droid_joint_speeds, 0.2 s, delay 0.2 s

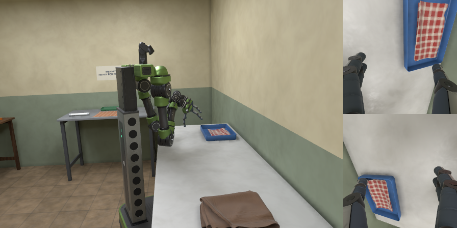R joints -46 0 147 -57 -104 -147, 391 -93 212, 31 -13 -94, -86 38 -34, 126, tips 0 -76 146, 12 74 147, -12 74 147. L joints -1 7 138 25 -88 163, 519 147 212, 30 -17 -94, 82 -47 34, 126, tips 0 75 146, 12 -74 147, -12 -74 147. Torso joints 568. Base. Camera -530 -1860 709, 38 90 -21, 92 -39 -4

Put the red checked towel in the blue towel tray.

done
